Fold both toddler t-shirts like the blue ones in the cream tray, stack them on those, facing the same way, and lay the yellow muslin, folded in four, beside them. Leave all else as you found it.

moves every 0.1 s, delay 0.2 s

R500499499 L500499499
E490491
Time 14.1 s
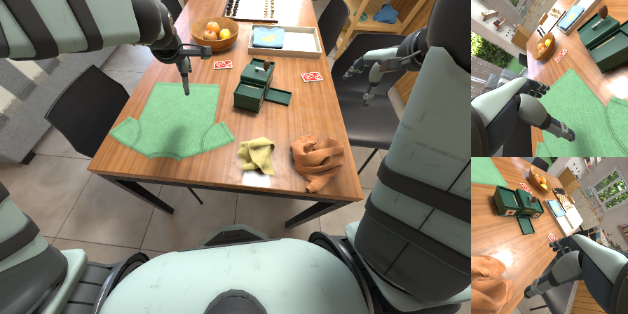C561 R577571338500600500490500599081t513490603i518589604m503590605r489590602e536506270 L466578357500600501510501401081t513510603i518411604m503411605r489410602e445507267 E494560

E465469
E433442
E409421
E403416
E420430
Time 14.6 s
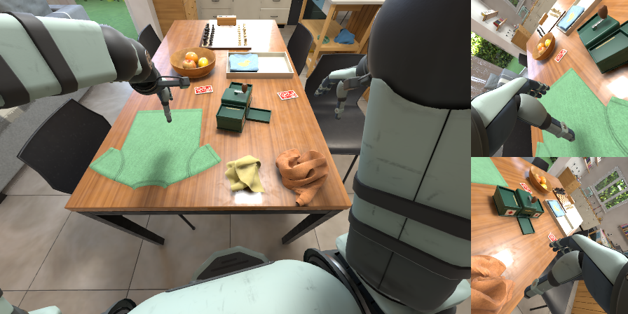C550 R551575350500600500468500595081t513490603i518589604m503590605r489590602e526509275 L439582343500600501532501405081t513510603i518411604m503411605r489410602e439511251 E481549

E450456
hold
hold
hold
hold
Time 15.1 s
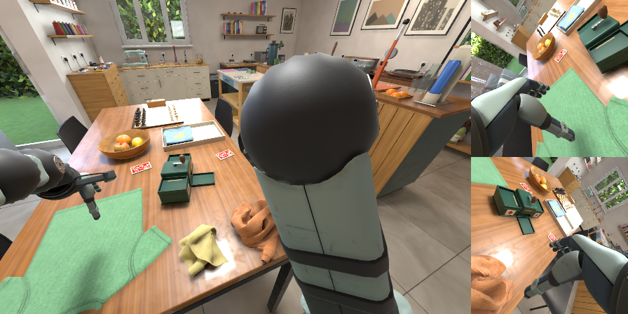C536 R516580357500600500443500582081t513490603i518589604m503590605r489590602e513515278 L410588319500600501557501418081t513510603i518411604m503411605r489410602e435517231 E465535

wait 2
B501501500
B504507502
B510518506
R497499498 L497501498 B516529510
B521539513
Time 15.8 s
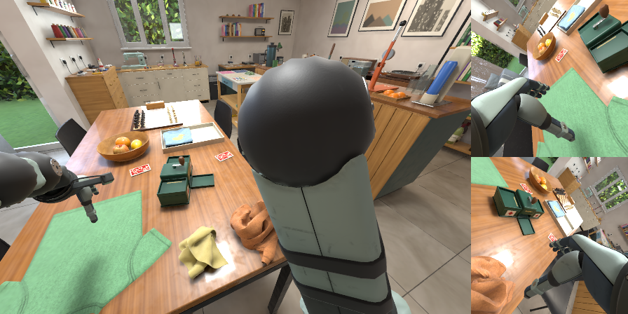C536 R515581357499600500443499582081t513490603i518589604m503590605r489590602e510515278 L409587319499600500557501418081t513510603i518411604m503411605r489410602e433517231 E465535

B525547516
B529553518
B531555519
B531556519
B530555518
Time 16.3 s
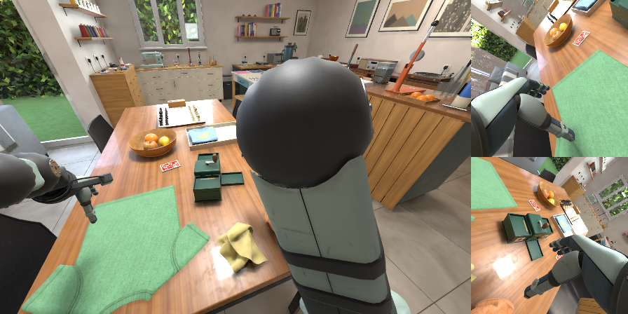C536 R515580357500600500443500582081t513490603i518589604m503590605r489590602e512515278 L410588319500600501557501418081t513510603i518411604m503411605r489410602e435517231 E465535

B528552517
B525546515
B520538513
B515528510
B510517506
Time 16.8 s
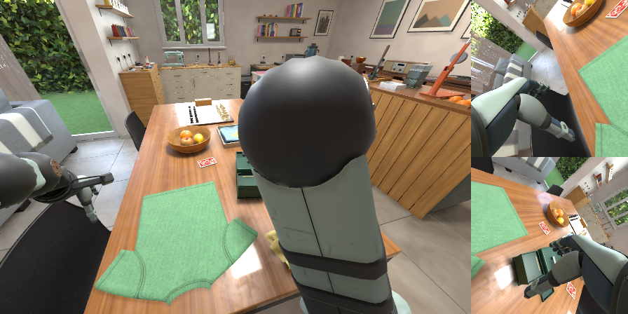C536 R516580357500600500443500582081t513490603i518589604m503590605r489590602e516515278 L410588319500600501557501418081t513510603i518411604m503411605r489410602e439517231 E465535

hold
hold
hold
hold
hold
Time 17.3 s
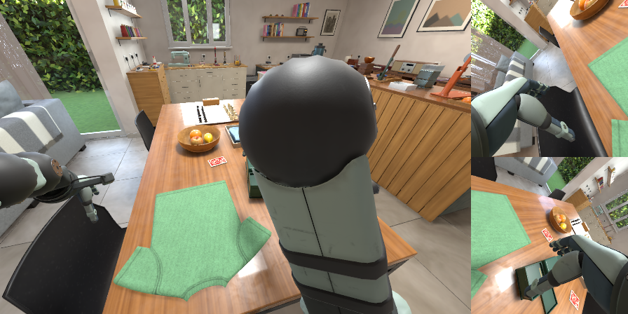C536 R516580357500600500443500582081t513490603i518589604m503590605r489590602e512515277 L410587319499600501557501418081t513510603i518411604m503411605r489410602e435517231 E465535

hold
hold
hold
hold
E510509
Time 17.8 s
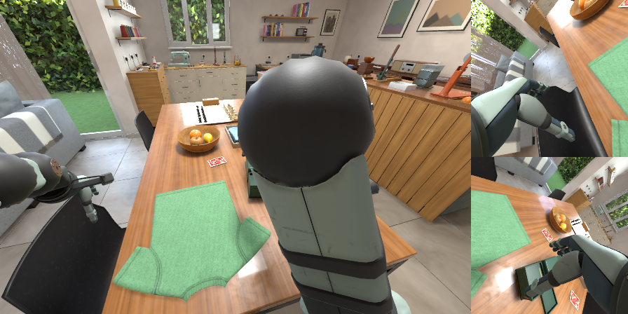C536 R515580357500600500443500582081t513490603i518589604m503590605r489590602e512515278 L410588319500600501557501418081t513510603i518411604m503411605r489410602e435517231 E465535

E534530
E563555
E582571
E580569
E556549
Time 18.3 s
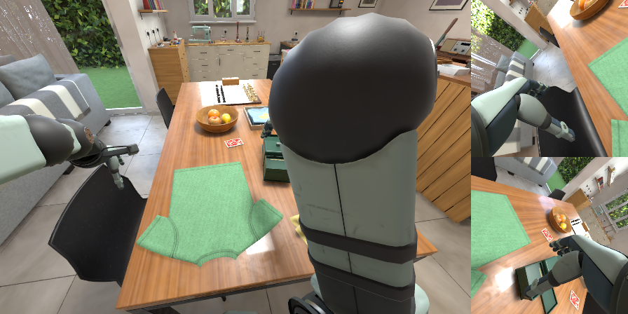C546 R542576353500600500461500592081t513490603i518589604m503590605r489590602e523511276 L431584337500600501539501408081t513510603i518411604m503411605r489410602e437513246 E477545

hold
hold
hold
hold
hold
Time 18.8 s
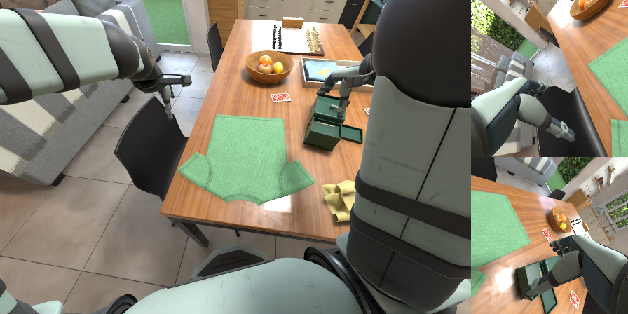C556 R565573344500600500480500598081t513490603i518589604m503590605r489590602e531507273 L453580351500600501521501402081t513510603i518411604m503411605r489410602e442509260 E488555

hold
R495500502t500501500i500499500m500499500r500499500 L501500499500503500500t500499500i500501500m500501500r500502500
R489500505t500504501i500496501m500495500r500495500 L502500499500507500500t500496501i500504501m500505500r500505500
R484500508500499500500t500508501i500492501m500492500r500492500 L503500499500511500500t500492501i500508501m500508500r500508500
R480500510500498500500t500510501i500490501m500489500r500490500 L504500499500513500500t500490501i500510501m500511500r500510500
R479501511500498500500t500511500i500489500m500489500r500489500 L504501498500514500500t500489500i500511500m500511500r500511500
R479502511500497500500t500511500i500490500m500489500r500489500e495503503 L504502497500515499500t500489500i500510500m500511500r500511500
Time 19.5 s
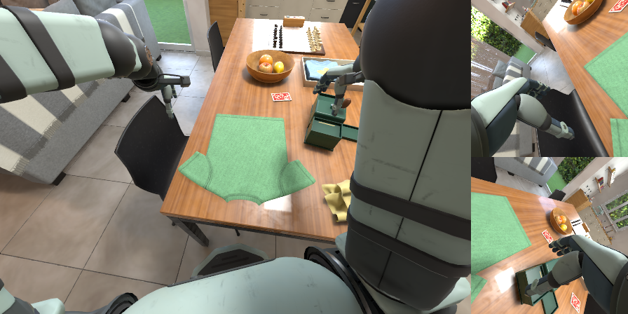C556 R559573348500600500478500598072t513497605i518581606m503582605r490582602e529509273 L455580351500600501507501400072t513503605i518419606m503418605r490418602e439509259 E488555

R480503511500497500500t500511500i500489500m500489500r500489500e500500501 L505502497500515499500t500496500i500502500m500501500r500505500
R481503510500497500500t500504500i500498500m500499500r500494500 L505502497500515500500t501482499i500509500m500506500r500505500
R481503510500497500500t501516498i500492499m500496499r500494500 L505502497500515500500t500497500i500502500m500502500r500502500
R480504511500496500500t500502500i500499500m500498500r500499500 L504503497500514500500t500494500i500503500r500503500
R480505511500495500500t500503500i500496500m500495500r500497500e500503506 L503504497500514500500t499505500m500502500r500501500
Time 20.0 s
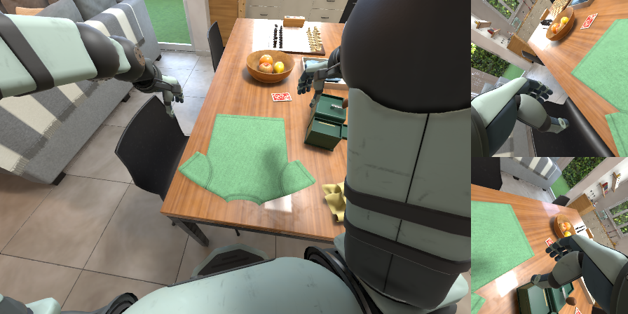C556 R548575354500600500473500596047t513510604i518570605m503571605r490569602e527510275 L457582350500600500479500402044t513486604i518431606m503428605r490429602e433510260 E488555

R481506510500495500500t500502500i500498500m500499500e504501504 L503505496500514500500
R481506510501495500500t501516497i500490499m500497499e503502506 L504504495500515500500
R481506510501495500500t500499500i500499500m500499500 L504504495500515500500
R481507510500495500500m500498500 L504505496500514499500
R481508510500494500500m500499501 L504507495500514499500
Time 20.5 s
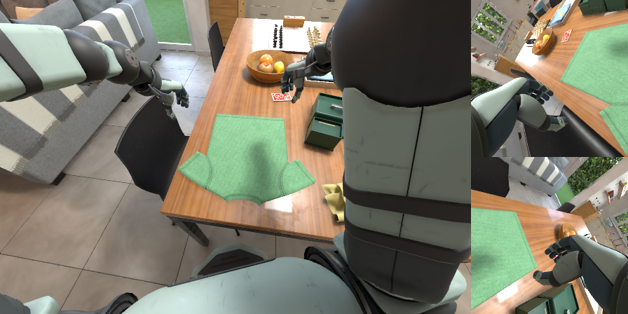C556 R538578361500600500464500593029t514522603i518561605m503566605r490566602e527511277 L459584348500600501454500411048t512491604i518430606m504430605r490430602e429513261 E488555

R482508510500494500500e503505510 L503506495500515500500
R482507509500494500500e506503510 L503506494500515500500
R482508509500494501500e505504511 L503506494500514500500
R482509509500493500500 L503507494500514500500
R482509510500493500500 L503508494500514500500
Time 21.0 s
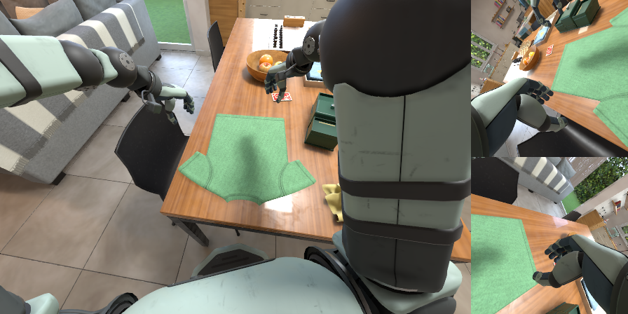C556 R529582366500600500455500589039t513513604i518565605m503566605r490566602e528514282 L461588346500600501434501425049t512491604i518430606m504430605r490430602e425516264 E488555

R482510510500493500500 L503507494500514500500
R483510509501493500500 L503507494500515500500
R483510509501493500500 L502508494500515500500
R482510509500493501500 L502508493500514500500
R482510509500492501500 L502509493500514500500
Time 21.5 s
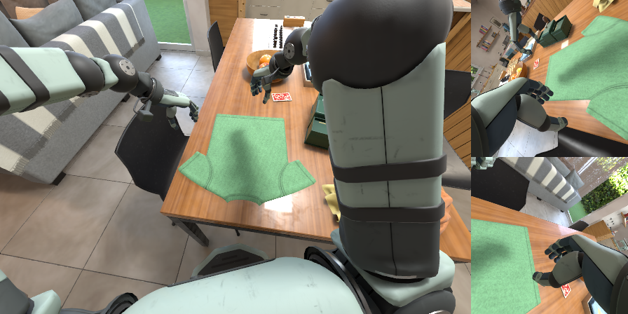C556 R519588371501600500444500583039t513513604i518565605m503565605r490566602e528518289 L462592344500600501416500446049t512491604i518430606m504430605r490430602e423519267 E488555

R483511509500492500500 L502509493500514500500
R484511509500492500500 L502509493499514500500
R483511508500492500500 L501509493500515500500
R483512508501492500500 L501510493500515500500
R483512509501492500500 L501509493500514500500
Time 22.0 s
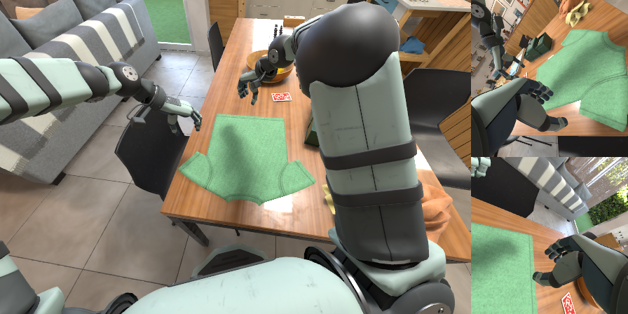C556 R509594377500600499432501573039t513513604i518565605m503565605r490566602e529525297 L463598340500600500404500472049t512491604i518430606m504430605r490430602e422523271 E488555

R483512509500492501500 L502510492500514500500
R484513509500492500500 L501511492500515500500
R484514508501491500500 L501512492500515500500
R484516508501490500500 L501514490500514500500
R484519507501489500500 L501516489500514500500
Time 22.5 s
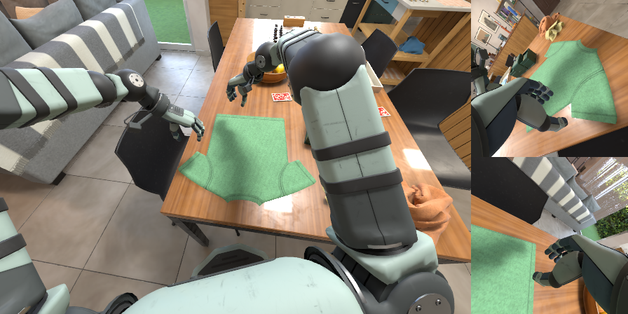C556 R499602383500600500421500561039t513513604i518565605m503565605r490566602e530535305 L464604336500600500400500500049t512491604i518430606m504430605r490430602e423527275 E488555

R484521507502488499500 L501518488500514500500
R484523507502488499500 L501519488500514500500
R485522507502488499500 L500519488499514500500
R488519506502489500500 L500517489499512500500
R490515504502492500500 L501513491500509500500
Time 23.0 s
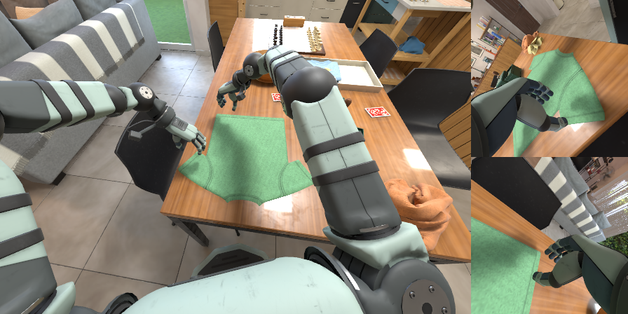C556 R492612387502600503411501545039t513513604i518565605m503565605r490566602e533552314 L464613331500600500403500523049t512491604i518430606m504430605r490430602e426531280 E488555

R494510502501495500500 L501509494500506500500
R497504499501497500500 L500504496500503500500
hold
hold
hold
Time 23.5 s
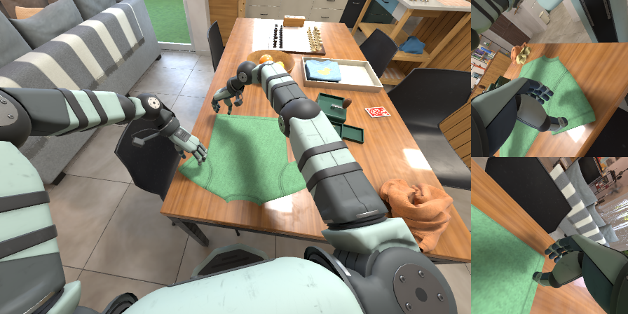C556 R488618389502600505406500535039t513513604i518565605m503565605r490566602e536565317 L464618328500600500406500535049t512491604i518430606m504430605r490430602e427533281 E488555

hold
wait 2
L500499498
hold
hold
R501500497
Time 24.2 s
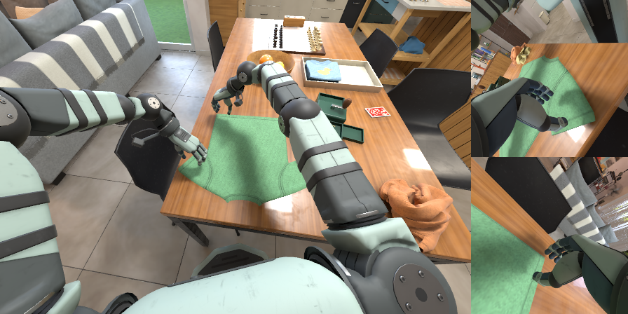C556 R488618389502600505406500535039t513513604i518565605m503565605r490566602e536565317 L464618328500600500406500535049t512491604i518430606m504430605r490430602e427533281 E488555

R500502497 L500502499
R499505497 L499505500
R498509497 L498509501
R498511497 L497511501501501500500
R498511497 L497511500
R498509496 L498509500
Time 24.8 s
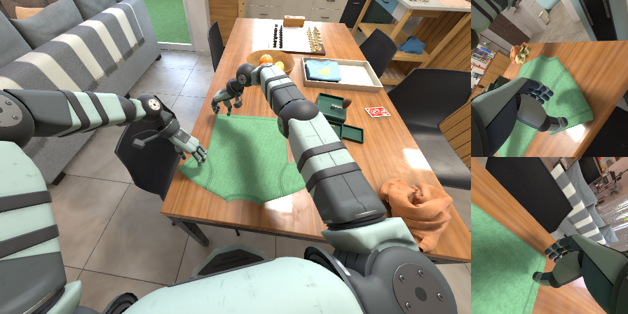C556 R487621389502600505406500535039t513513604i518565605m503565605r490566602e535567317 L463621328500600500406500535049t512491604i518430606m504430605r490430602e427535283 E488555

R498506496 L498507500
R499505497 L499505500
hold
R500500497 L500500499
hold
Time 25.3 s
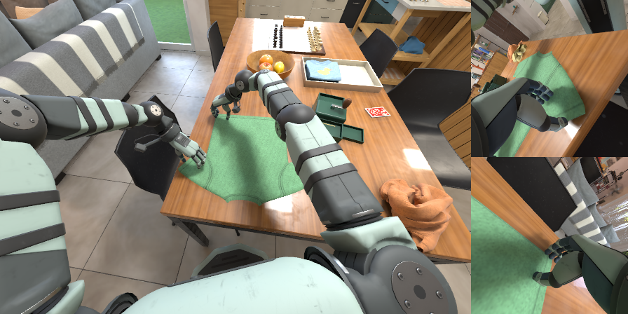C556 R486626389502600505406500535039t513513604i518565605m503565605r490566602e535570317 L462625329500600500407500535049t512491604i518430606m504430605r490430602e427537284 E488555

hold
R501499497
hold
R501500497 L500500499
R501501497 L500501499
R501502497 L500502499
R501502497 L501502499
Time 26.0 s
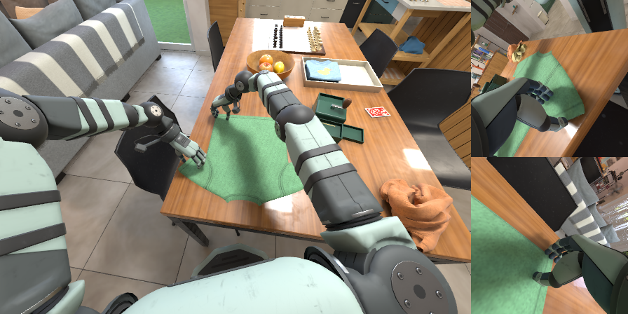C556 R486626389502600505406500535039t513513604i518565605m503565605r490566602e535569317 L462626329500600501407500535049t512491604i518430606m504430605r490430602e427537284 E488555

R501502497 L501502499
R501503497 L500502499
L500503499
Ri500501500
hold
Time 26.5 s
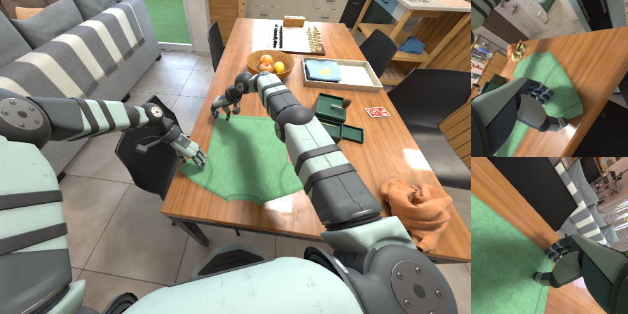C556 R486626390502600505406500535039t513513604i518565605m503565605r490566602e535570318 L462627329500600501407500536048t512491604i518430606m504431605r490430602e427538285 E488555

Lm500499500
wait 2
Li500500499
Rt500500501
Lt501500500m500499501
Ri500501500
Rm500501499
Ri500501500 Li500500501
Rt500502500i500499501m500499500r500498500 Lt500498500i500502501m500500501r500501500
Rt500505499i500495500m500496500r500495500 L501502499t500495500i500505500m500504500r500505500
R503503497r500495500 L502502499i500505500m500505500
R504504497t500506499i500494499m500496500r500495500 L502502498t500495500i500505500m500505500r500505500
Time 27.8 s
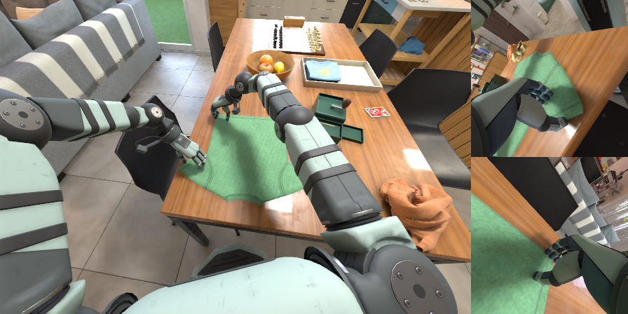C556 R486626390502600505406500535038t512514605i517565606m503565605r490564602e535570318 L462627330500600501407500536046t513490604i518431605m504431605r490431602e427538285 E488555

R504503497t500504500i500495500m500496500r500495500 L502502498t500496500i500505500m500504500r500505500
R504503496i500495500m500496500r500495500 L502502498t500496500i500505500m500504500r500505500
R504503496t500503500i500496500m500496500r500495500 L502502498t500496500i500505500m500504500r500505500
R504503496t500503500i500495500m500496500r500495500 L502502498t500496500i500505500m500504500r500505500
R504503497t500503500i500495500m500496500r500495500 L502502498t500496500i500505500m500504500r500505500
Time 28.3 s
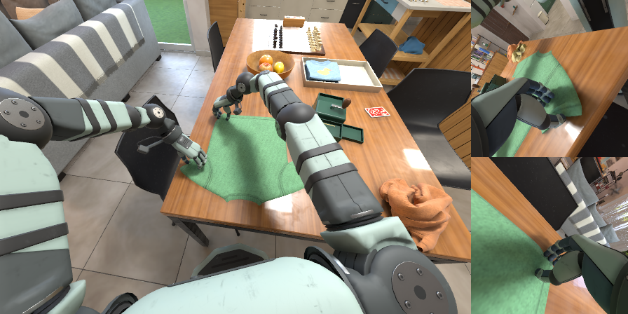C556 R487626389502600505406500535025t512521604i517558605m503559605r490557602e535568318 L464627329500600501407500536034t513484604i518438605m504438605r490439602e428537285 E488555

R504503497t500503500i500495500m500496500r500495500 L502502498t500496500i500505500m500504500r500505500
R504503497t500503500i500495500m500496500r500494500 L502502498t500496500i500505500m500504501r500505500
R504503496t500503500i500495500m500496500r500494500 L502502498t500496500i500505500m500504501r500505500
R504503496i500495500m500496500r500494500 L502502498t500496500i500505500m500504500r500505500
R505503497t500503501i500495500m500496501r500494500 L502502498t499495500i500505500m500505500r500505500
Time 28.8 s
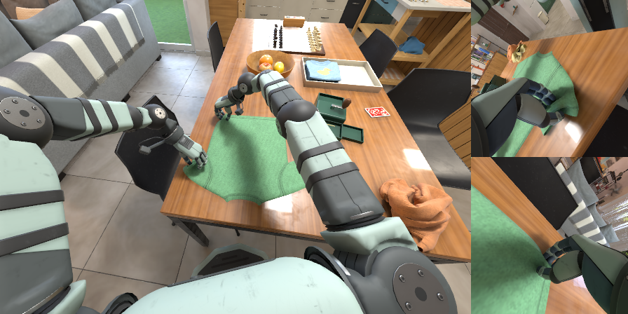C556 R489626388501600505406500535014t513526604i517552605m503553605r490549603e534565317 L465627328500600501407500536023t513479605i517444605m504444605r490446602e428537285 E488555

R505503497i500494500m500496501r500494500 L502502498i500505500m500505500r500505500
Rt500503500i500494500m500495500r500494499 L502502498t500495500i500505500m500504500r500505500
R502504497t500505500i500493500m500494500r500495499 L502502498t500495500i500505500m500505500r500505500
Rt500505500i500493499m500494500 L502502499t500495500i500505500m500505500r500505500
Rt500505500i500492498m500494500r500498500 L502502499t500495500i500506500r500505500
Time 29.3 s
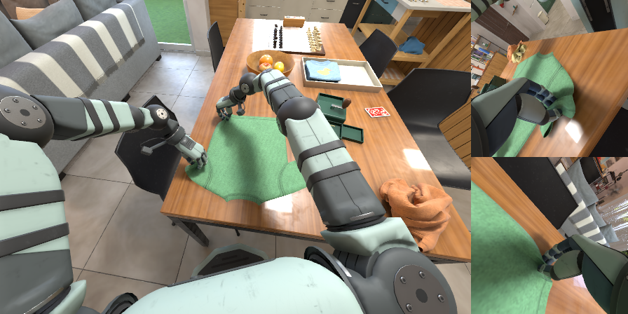C556 R490626388501600506406499535004t512529605i517546606m503546606r489540602e534564317 L466627328500600501407500536010t513473605i517450605m504450605r490453602e429537285 E488555

R501503498t500504500m500494499 L501503499t500495500i500506500m500505500r500506500
Rt501509497i500494498m500496498 Lt500494500i500506500m500505500r500506500
R502504498t503524490i498486494m501492496 L500502499t500493499i500507498m500505500
Rt505537481i497479489m501489493 Li500507498m500506500
Rt506540477i496477487m501487493 Lt501496499i500504499m500506500
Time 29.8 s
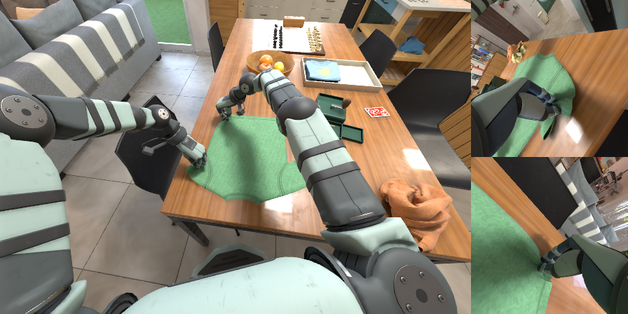C556 R490626388502600505406500535000t512530605i518542605m503543606r489538602e534564317 L467626328500600501407500536001t512470606i518456606m503456606r489461603e430536285 E488555

Lt501488497i499506498m500503499
Lt503473490i498514494m501506496
Lt505460479i497522488m501509493
Lt506458475i497525486m501511492
hold
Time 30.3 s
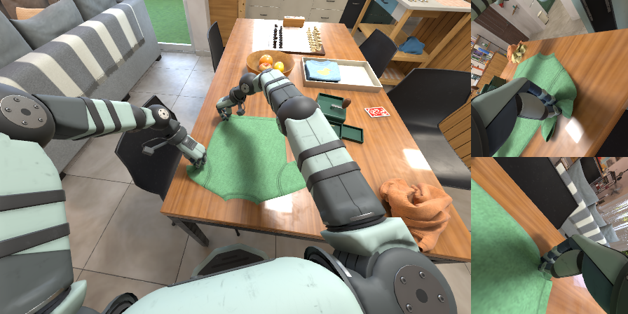C556 R490626388502600505406500535000t512531605i518542606m504543606r489538602e534564317 L467626328500600501407500536000t512469606i518457606m503457606r490462602e430536285 E488555

Li496525486m501512493
hold
R501502498 L501498499499499500500
R502499499500499501500 L503493499
R503497499500499502500 L506487499499498500500
R504494498500498503500m501487492 L509483499
R504492497501498504500 L511483499500498500500
R504493497502498504500 L512486499500497500500
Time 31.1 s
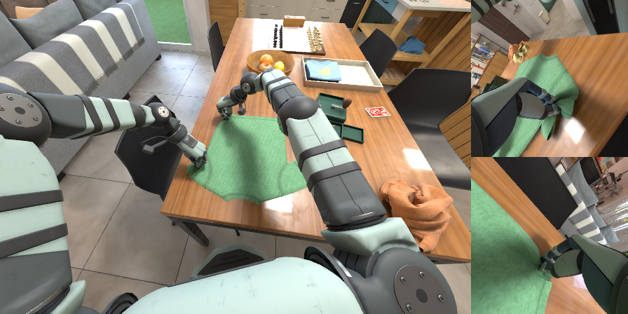C556 R491625388499600505406498533000t512531605i518542606m503543606r489538602e536564317 L470622327500600499406500534000t512469605i519457606m503457606r490462603e430534283 E488555

R504493497502498504500 L514488498500496501500
R504494498501498505500 L515488498501496503500
R506495498501498505500 L517489498501497504500
R507496497502498505500 L519491498502497505500
R506496497502498506500 L518493497502496506500
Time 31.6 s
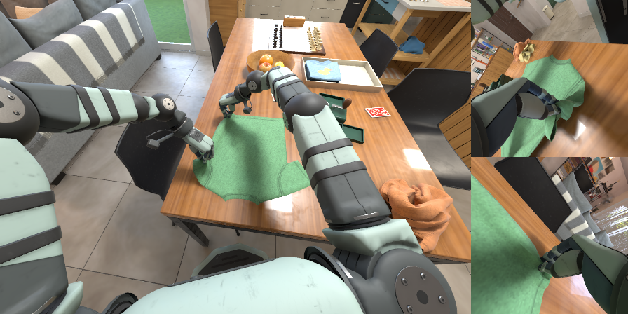C556 R492622388492599507405490530000t512531605i518542606m503542606r489538602e539562318 L476616327497600500404497528000t512469605i519457606m503457606r490462603e434529281 E488555

R506497497502499506500 L517494497502496506500
R505498497501499505500 L514496498501497505500
R503498497501499503500 L510498498501498503500
R502500498 L506499498501499502500
hold
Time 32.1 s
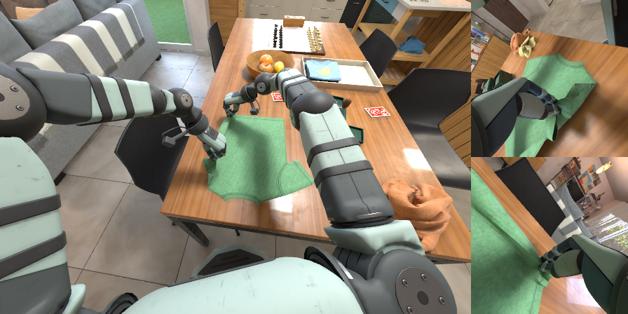C556 R495621388482598510406480527000t512531605i518542606m503542606r489538602e542561318 L484613326488599502403487522000t512468605i519457606m503457606r490462603e442525278 E488555

hold
hold
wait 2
R499499496
R499498495 L500499499
hold
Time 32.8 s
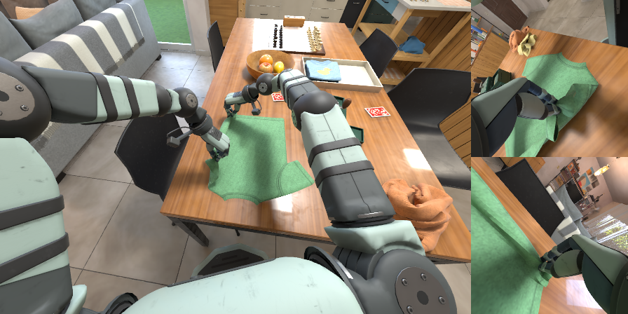C556 R495621388482598510406480527000t512531605i518542606m503542606r489538602e542561318 L485613326486599503403486521000t512468605i519457606m503457606r490462603e443524278 E488555

hold
hold
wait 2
Le495504503
Le487506503
Le481508505
